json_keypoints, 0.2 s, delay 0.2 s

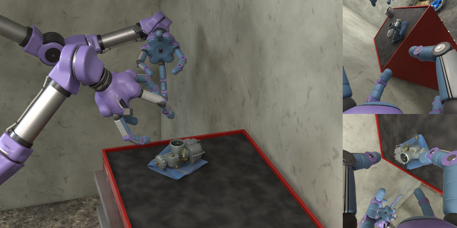R 641 -326 187, 65 26 -72, -70 58 -42, 109, tips 0 -65 179, 64 1 179, 0 64 179, -64 0 179. L 720 104 128, -5 -96 -28, -99 7 -7, 60, tips 0 40 179, 146 0 157, 0 -40 179, -146 0 158. Camera 534 -1660 905, 11 88 -47, 99 -12 0
{"right": {"points": [563.6, -357.5, 272.9, 686.2, -363.9, 213.9, 596.2, -288.4, 160.0], "thumb": [0.0, -64.5, 178.9], "index": [64.1, 0.5, 179.1], "middle": [-0.2, 64.4, 179.3], "ring": [-64.3, -0.1, 179.1]}, "left": {"points": [725.9, 218.9, 162.4, 680.4, 106.9, 125.5, 759.5, 101.1, 131.5], "thumb": [0.0, 39.7, 179.0], "index": [145.6, 0.0, 157.4], "middle": [0.2, -39.5, 178.6], "ring": [-145.9, 0.0, 157.6]}}

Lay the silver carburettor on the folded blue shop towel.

{"right": {"points": [564.6, -356.3, 280.7, 686.8, -363.0, 220.5, 596.0, -287.4, 167.3], "thumb": [0.0, -63.9, 178.8], "index": [64.4, 0.5, 179.1], "middle": [-0.2, 63.9, 179.3], "ring": [-65.2, -0.1, 179.0]}, "left": {"points": [725.9, 219.3, 162.2, 680.1, 107.2, 125.3, 760.0, 101.4, 131.3], "index": [145.7, 0.0, 157.3], "middle": [0.2, -39.6, 178.6], "ring": [-146.2, 0.0, 157.8]}}
